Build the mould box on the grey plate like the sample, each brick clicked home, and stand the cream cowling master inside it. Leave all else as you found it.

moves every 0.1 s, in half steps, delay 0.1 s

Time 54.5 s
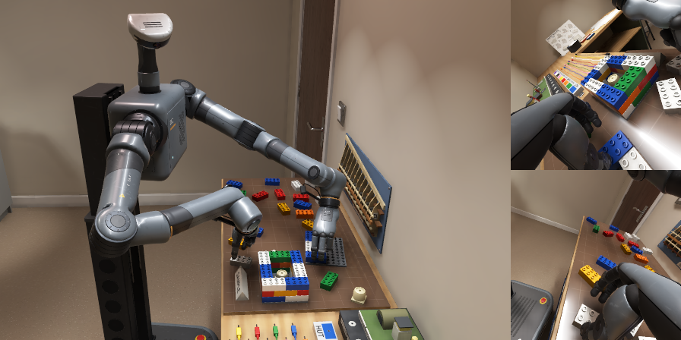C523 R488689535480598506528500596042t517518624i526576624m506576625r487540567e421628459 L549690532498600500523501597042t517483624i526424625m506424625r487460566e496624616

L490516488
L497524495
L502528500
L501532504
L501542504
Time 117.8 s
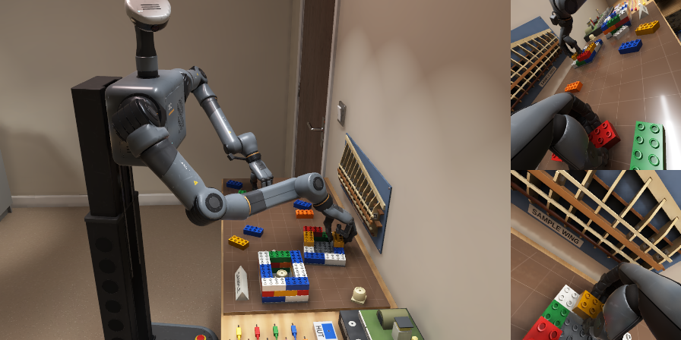C523 R570690556501600500600499494028t517524624i526569624m506569625r487542558e467640511 L505698646500600500434500575028t517475623i525431625m506431624r487460562e436594707

Ri500502500m500502500r500499500
Rt500498500i500502500m500502500
Rt500498500i500503500m500503500 Lt500493499r500499498
Rt500495500i500504500m500505500r500500501
Ri500504500m500505500r500499505
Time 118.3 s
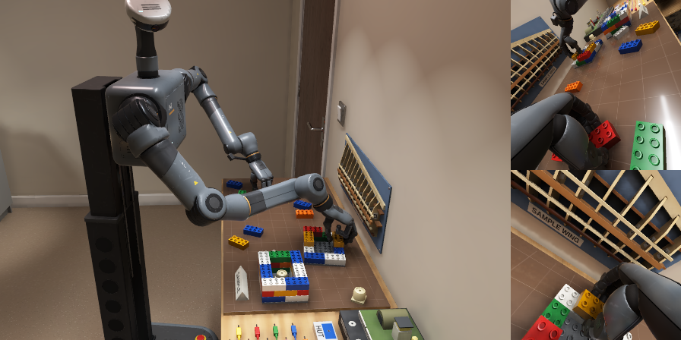C523 R570690556501600500600499494035t517521624i526573624m506573625r487541558e467640511 L505698646500600500434500575028t517475623i525431625m506431624r487459558e436594707

Ri500503500r500499506
Rr500499506
Rr500500504
R500498500
R500494500
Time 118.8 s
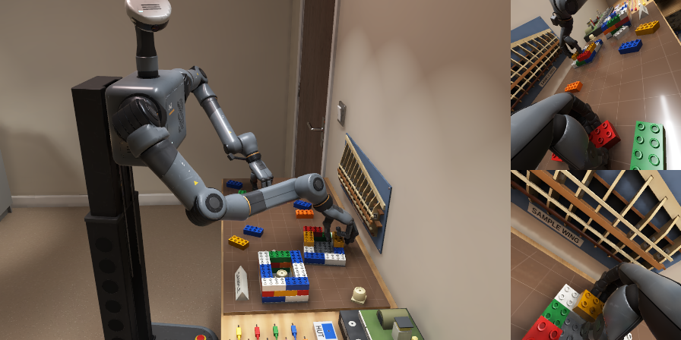C523 R570690556501600500600499494041t517518624i526575624m506576625r487540565e467640511 L505698646500600500434500575028t517475624i525431625m506431624r487459558e436594707

R502484500r500500501
R502472500
R500468500
R498474500
R488484502
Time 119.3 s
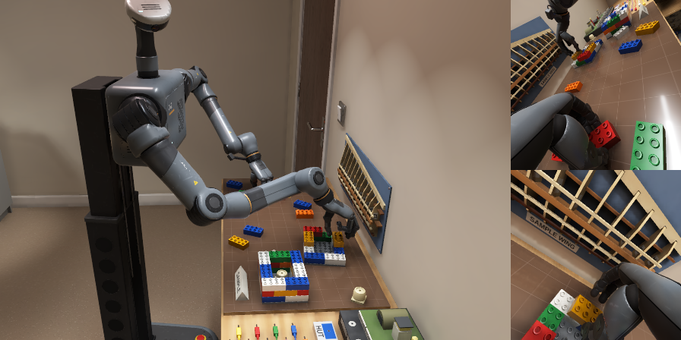C523 R570683556501600500600499494042t517518624i526575624m506576625r487540567e468639509 L505698646500600500434500575028t517475624i526431625m506431624r487459558e436594707

R473492502
R469500501
R471504502
R481514503
R491522503e495502495
